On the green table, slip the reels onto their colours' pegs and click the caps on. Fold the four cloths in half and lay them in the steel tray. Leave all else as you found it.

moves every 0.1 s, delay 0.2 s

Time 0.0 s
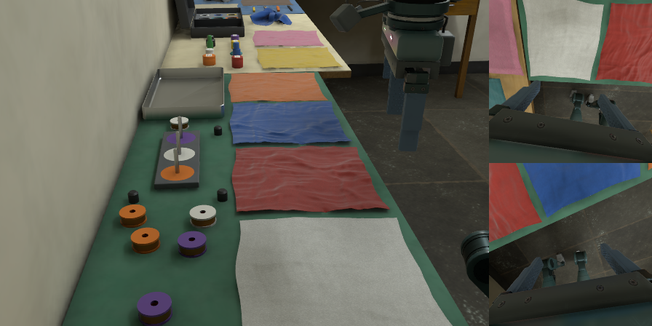C526 R578583505500600500513500599110e623538565 L552562401499600500513500599110e611519356

hold
B503499501
B511496503
B521492507
B533488511
B542485514
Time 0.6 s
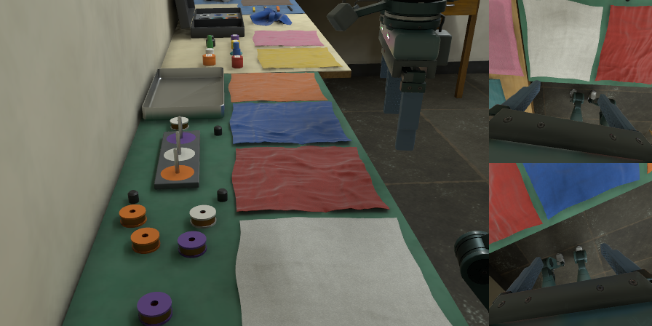C526 R574583506500600500512500599110e618538566 L549562402499600500512500599110e609519357

B551482516
B557480518
B562479520
B565478521
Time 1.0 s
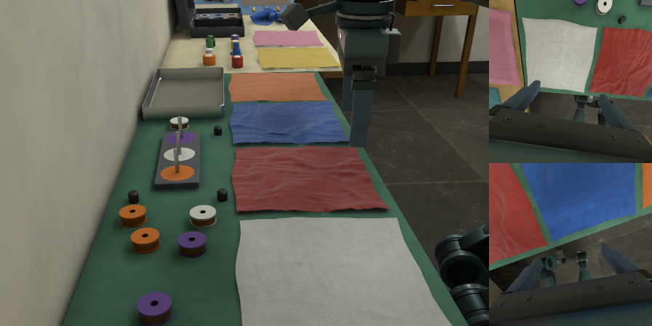C526 R553583510500600500507500600110e594538572 L533562405499600500507500600110e594519363

B566478521
B564478521
B561479520
B555481518
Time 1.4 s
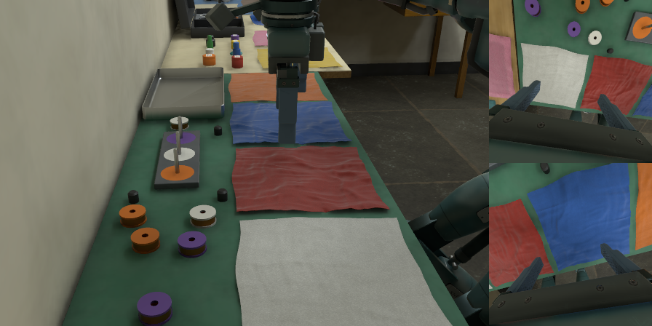C526 R524583514500600500501500600110e561538579 L510562408499600500501500600110e574519370

B549483515
B540485513
B531489510
B521493507
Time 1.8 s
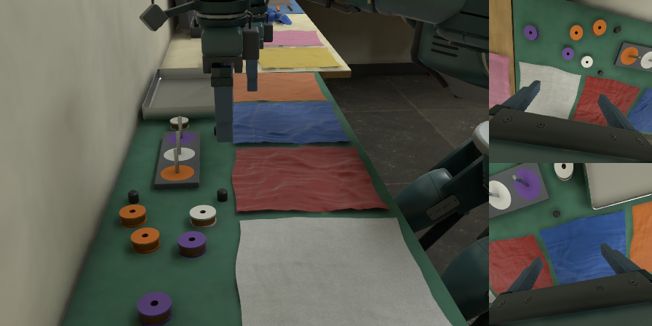C526 R499583516500600500496500600110e536538582 L491562410499600500496500600110e558519374

B510497503
hold
hold
hold
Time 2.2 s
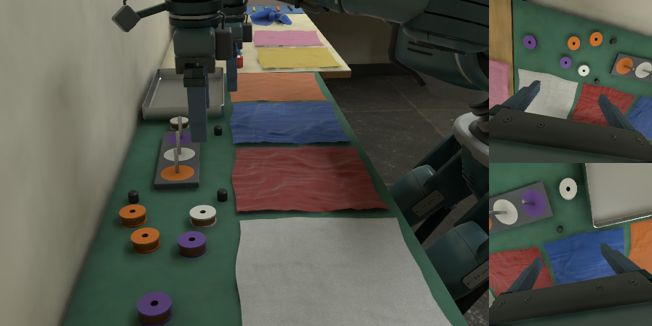C526 R495583516500600500495500600110e529538583 L488562410499600500495500600110e554519375

hold
hold
hold
R498501500500501500500
R495503501500502501492
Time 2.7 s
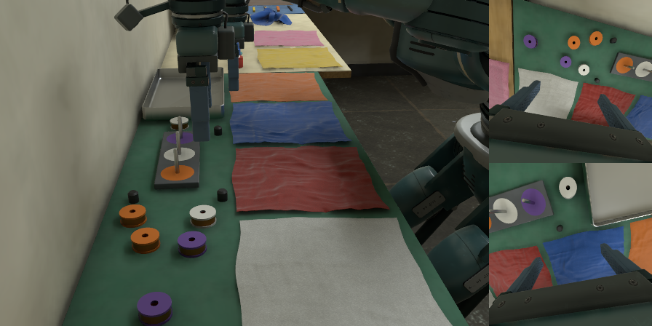C526 R496583516500600500495500600110e529538583 L488562410499600500495500600110e554519375

R491505501501504502500
R486508502501507503485
R481511502501509505500
R477513504501511506487
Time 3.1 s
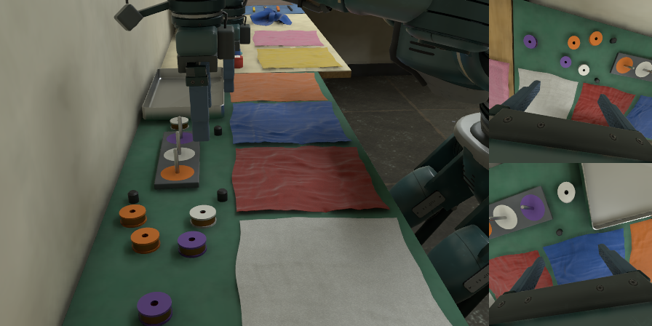C526 R492585517498600501501499600093e528539582 L488562410499600500495500600110e554519375

R472515504501512506500
R469516505502514507486
R470516504502514507500
R473514504501513507491
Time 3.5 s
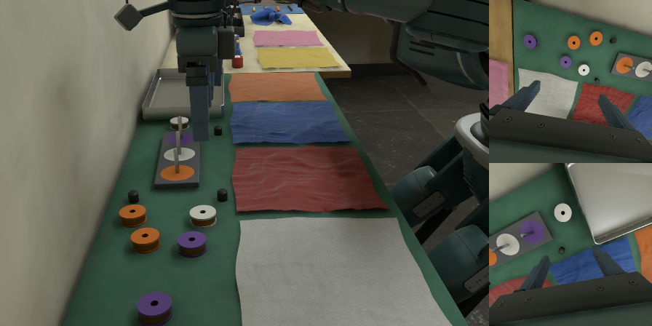C526 R481591518489599504519498598072e527541580 L488562410499600500495500600110e554519375

R476513504501511506500
R478512504501510506494
R481510503501509505500
R484508502501507504496
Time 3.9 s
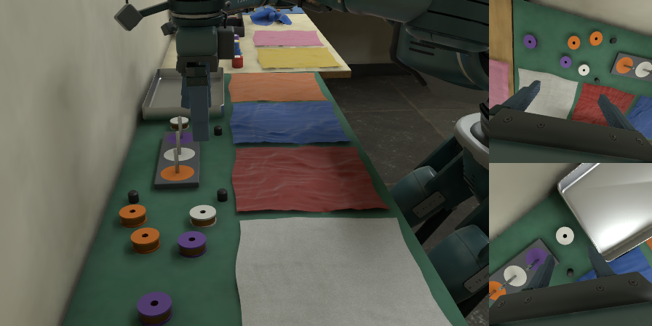C526 R470597520482598508535499594057e525543576 L488562410499600500495500600110e554519375

R487506502501506503500
R490505502501505503500
R494504501500503502500
R496503501
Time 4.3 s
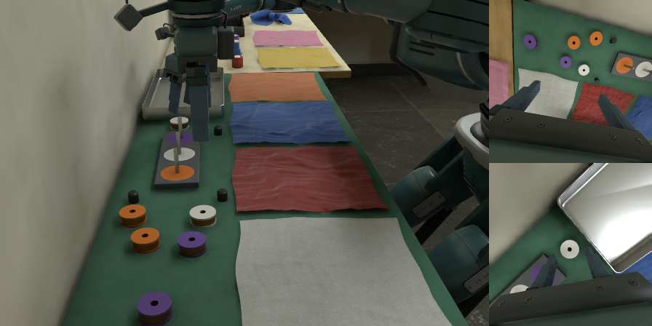C526 R464599521478597511544499590053e524544573 L488562410499600500495500600110e554519375

R498501500500501500500
hold
hold
hold
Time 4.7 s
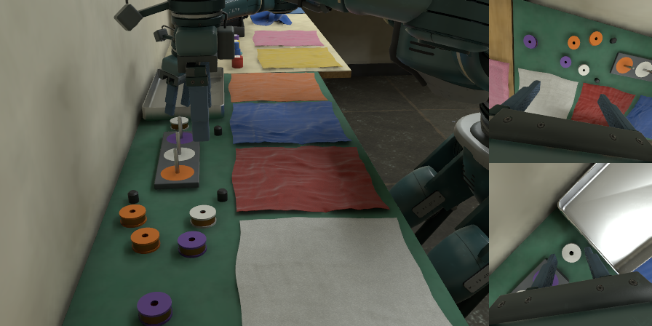C526 R463600521478597512546500589053e524545572 L488562410499600500495500600110e554519375

R500501500
R500503500
R500507500
R500510500
R500512500500499501500
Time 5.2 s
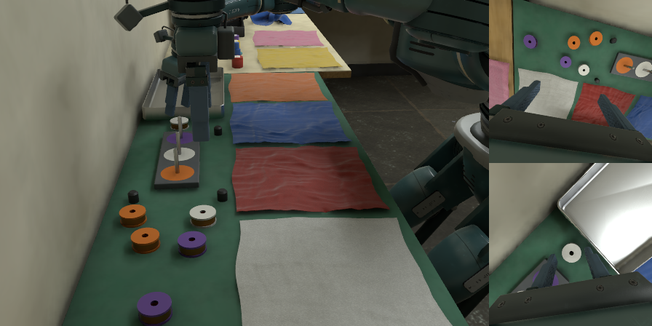C526 R463601521478597512546500589053e524545572 L488562410499600500495500600110e554519375

R500513500
R500513501
R500512501
R500509500
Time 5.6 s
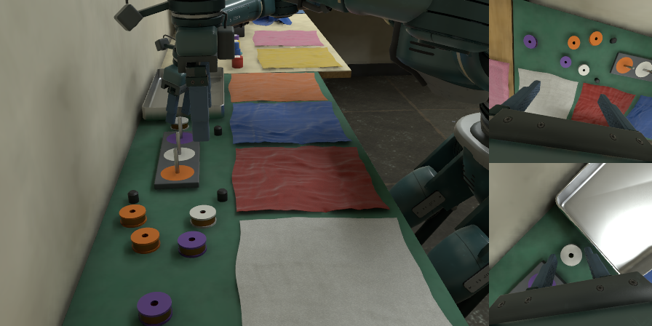C526 R463607521477597512545500589053e524548572 L488562410499600500495500600110e554519375

R500507500
R500505500
R500503500
hold
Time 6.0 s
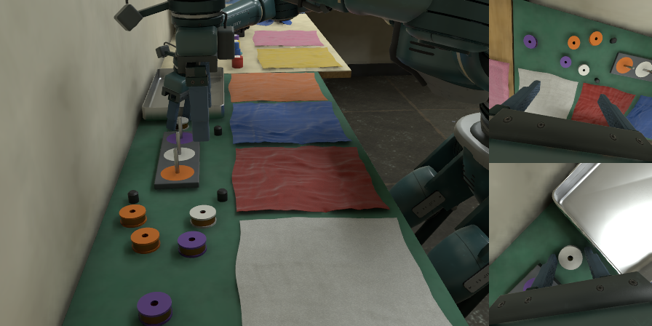C526 R463610521477597512545500589053e525549572 L488562410499600500495500600110e554519375

R500500500500500500480
hold
hold
hold
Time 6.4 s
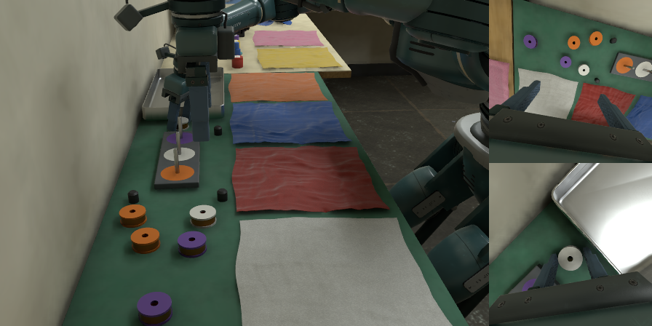C526 R463610521477597512545500589041e525549572 L488562410499600500495500600110e554519375

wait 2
R500497500500500500490
R500494500500499500500
R500487499500498500500
R500482500500497500500
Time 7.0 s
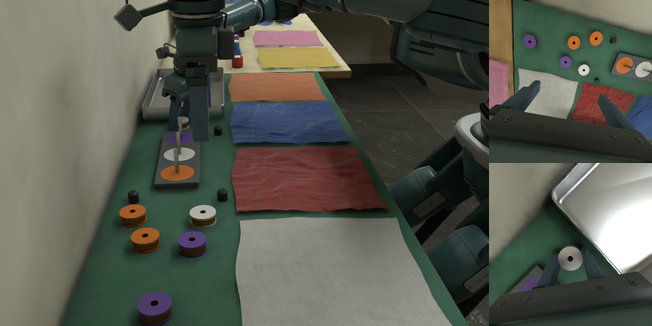C526 R463609521477597511544500590040e525549572 L488562410499600500495500600110e554519375

R500474500500496500500
R500469499500496500500
R500467496500495500500
R501469491500493500500
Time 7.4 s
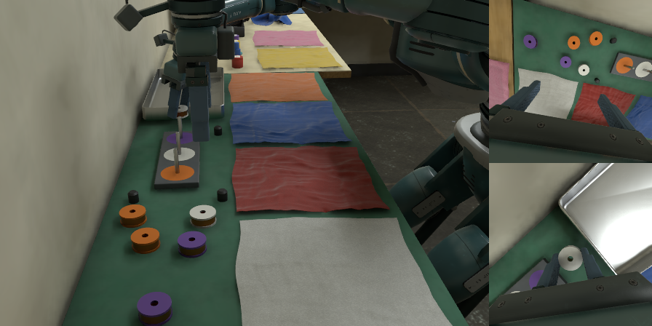C526 R463599521476597510540500592040e525544573 L488562410499600500495500600110e554519375

R502477481500491500500
R503486471500490500500
R504494464500490500500
R504498460500489500500
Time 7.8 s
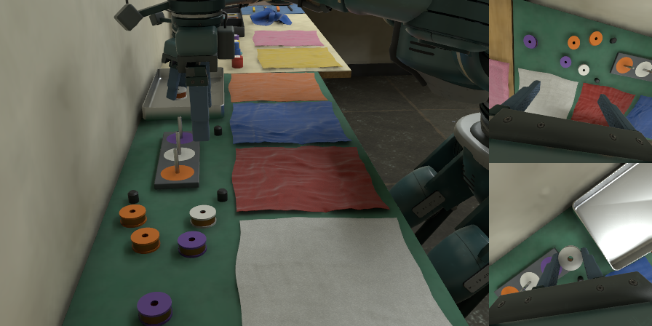C526 R464589514475597507529500596040e523540570 L488562410499600500495500600110e554519375

R504500459500488500500
R505500459500488500500
R505499460500489500500
R504499462500490500500
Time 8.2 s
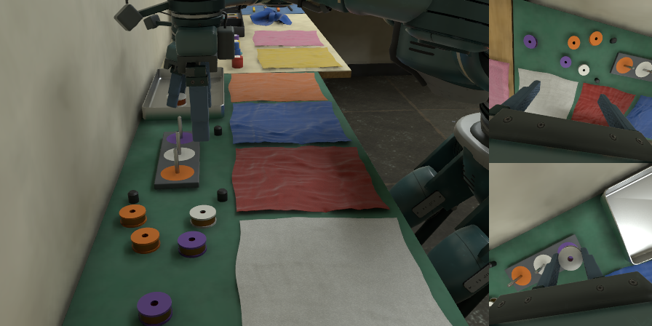C526 R466589497474597503512500599040e521539559 L488562410499600500495500600110e554519375

R504500467499491501500
R504500471499492501500
R503501477500493500500
R502503482500495500500
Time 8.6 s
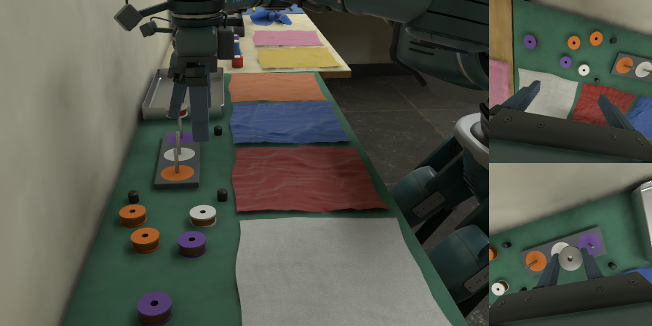C526 R468589483473596499499500600040e520539549 L488562410499600500495500600110e554519375

R501507489
R500509496500499500500
R500508499
R500505500
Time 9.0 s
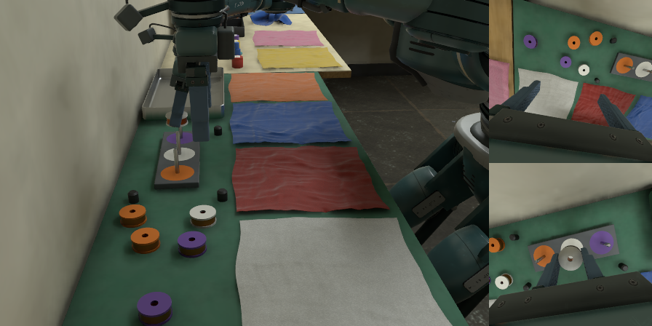C526 R469591478474596498494500600040e520540544 L488562410499600500495500600110e554519375

R500502500
hold
hold
R500502500
R500504501
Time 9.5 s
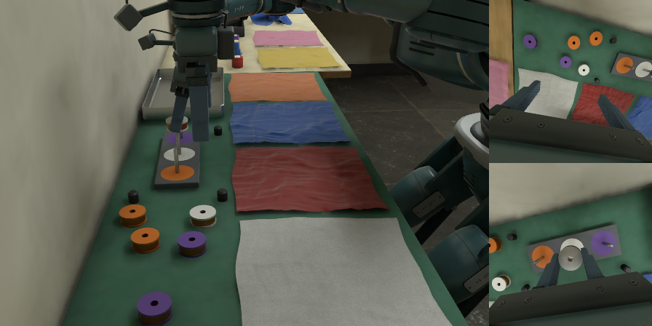C526 R469593477474596498494500600040e520541544 L488562410499600500495500600110e554519375

R500506501500501499500
R500507500
R500508499500500500500
R500509500
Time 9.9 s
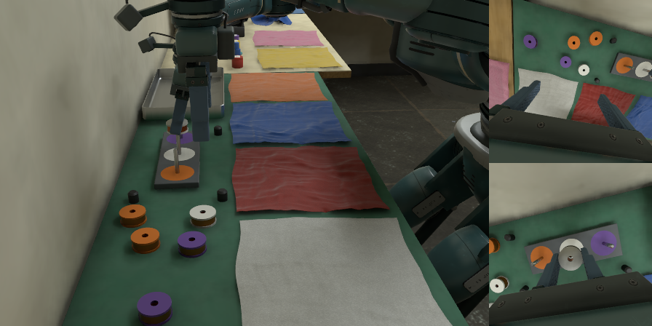C526 R469595478475597498495500600040e520542544 L488562410499600500495500600110e554519375

R500510501
R500511501
R500512500
R500512500
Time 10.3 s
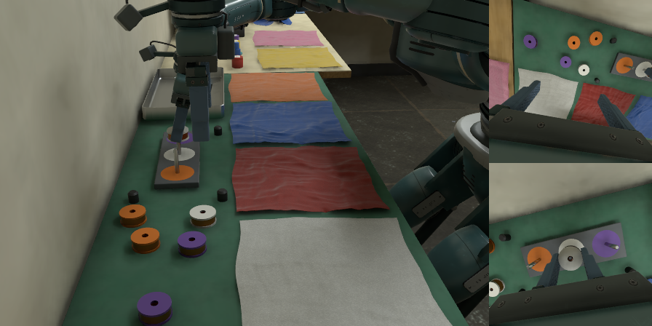C526 R469599478474597498494500600040e520544544 L488562410499600500495500600110e554519375

R500512499
R500512500
R500510500
R500508500
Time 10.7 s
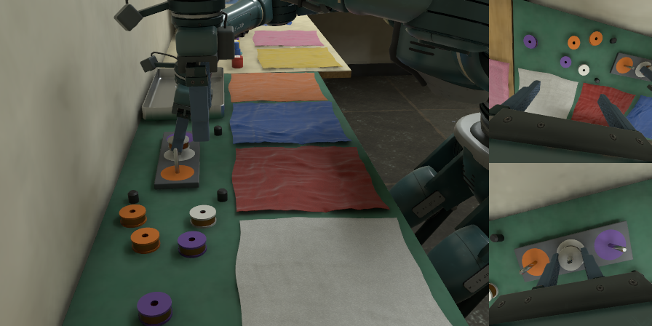C526 R469605478474597498495500600040e520547544 L488562410499600500495500600110e554519375

R500505500
R500502500
hold
hold
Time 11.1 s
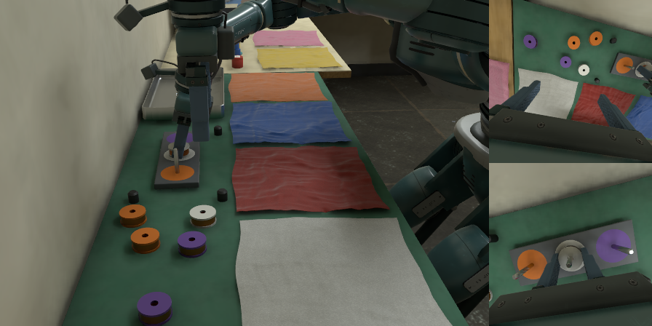C526 R469607478474597498495500600040e520548544 L488562410499600500495500600110e554519375

R500500500500500500516
hold
R500500500
hold
hold
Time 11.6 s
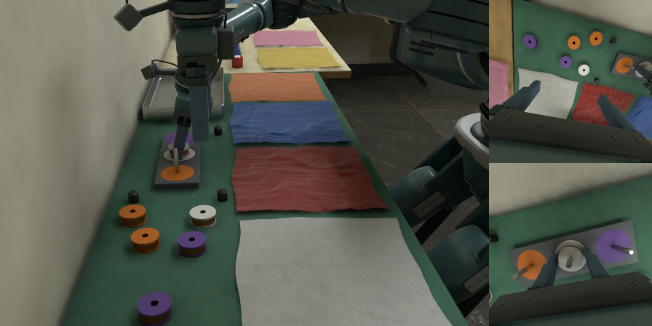C526 R469607478474597498495500600056e520548544 L488562410499600500495500600110e554519375

hold
R500497500 L500501500
R500493500 L500502500500500500497
R500486500 L499504499500500501500
R500480500 L499506499500500501494
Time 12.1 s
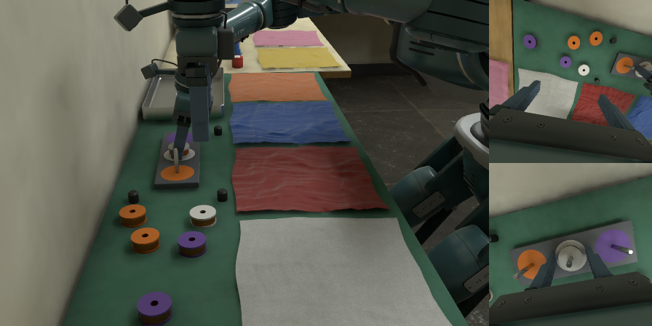C526 R469605478474597498495500600056e520547544 L488562410499600500495500600109e554519375

R500473500 L499509499500500502500
R500469501 L498510498500500502496
R502468506 L498512497500500503500
R504473514500500500497 L498514497500500503494
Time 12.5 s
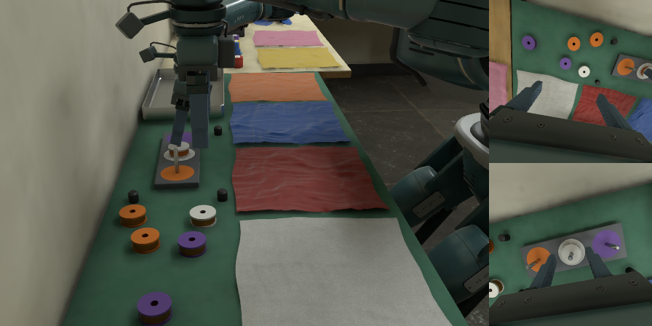C526 R469595478474597498495500600056e520542544 L488566409497600500495500600099e555521374

R507482525 L497517498500500503500
R509492534 L496519497499500504494
R511498540 L497521497499500504500
R512500541500500499497 L497522496500500504493
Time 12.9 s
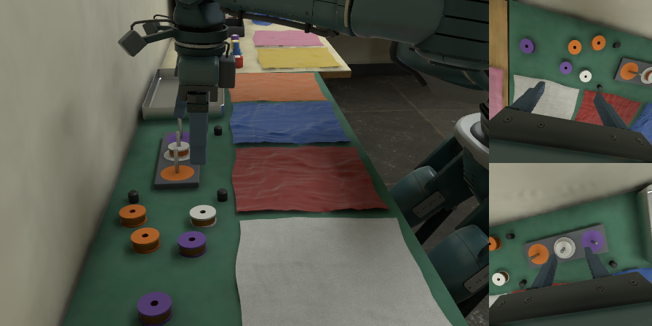C526 R471587487474596498495500600053e520538555 L486573408492600499495500600087e556523372

R512500541 L496522497500500504500
R512500541 L496522497500500505494
R512500541 L497521497500500505500
R512500541501500500496 L497520496500500504495
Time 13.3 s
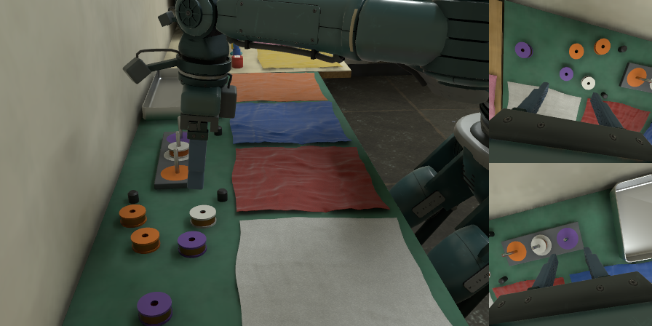C526 R476587504474597498495501600050e524538572 L485582407486599499495500600074e558527370

R511500541 L497518497500500503500
R511499541 L497517497500500503496
R511499541 L498515497500500503500
R512499540500500499497 L498515498500500503497e501502499
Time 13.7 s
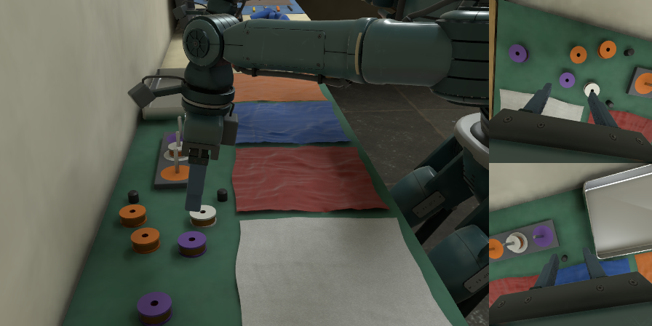C526 R481586522474597499495500600046e532539588 L484590405481598499495500600065e559531368

R511500539 L498513498500500503500
R511500538 L498511498500500503497
R510500534 L498510498500500502500
R509500530 L498510498499500502500
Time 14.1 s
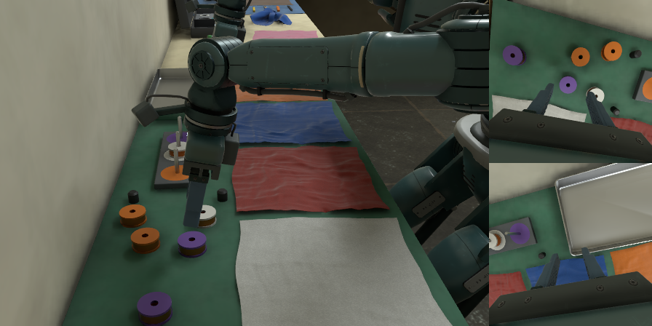C526 R485586538475597498495500600043e542539601 L483595404477597499495500600059e560532368

R507500526 L498509499
R506500522500500500497 L500507499500499501497
R505499517 L499505499
R504500513 L499504499500500501500
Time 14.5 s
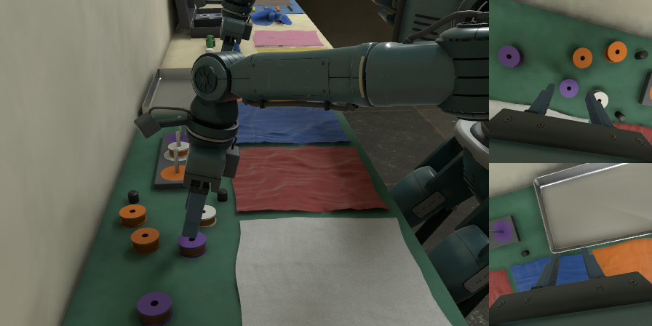C526 R488586549475597498494500600041e550540608 L482599404475597498495500600056e560533368

R502500509 L499503499
R501500506 L500502499500500501500
L500501500
hold
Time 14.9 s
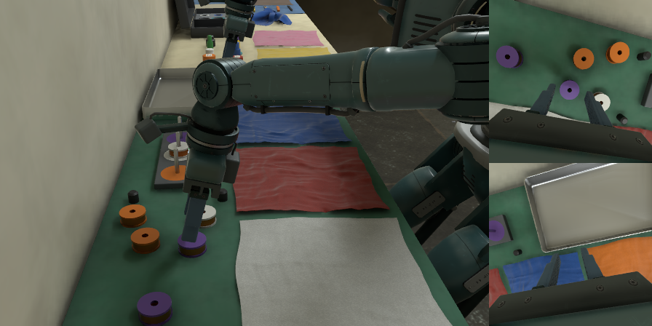C526 R489586554475597498494500600040e553540610 L482600403474596498495500600056e560534367

R500500500
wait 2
L500502500
L500504500
L500508500
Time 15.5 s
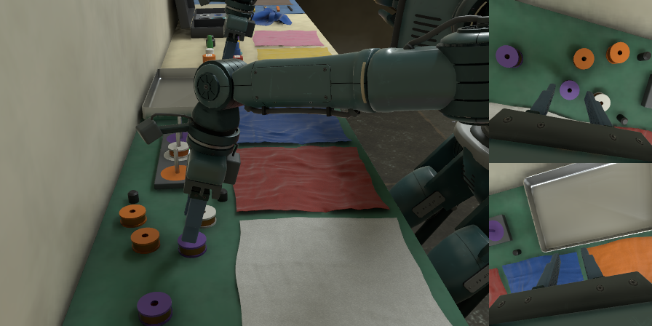C526 R489586554475597498494500600040e553540611 L482600404473596498495500600056e560534367

L500511500
L500513500
L500512500
L500511500500500499500
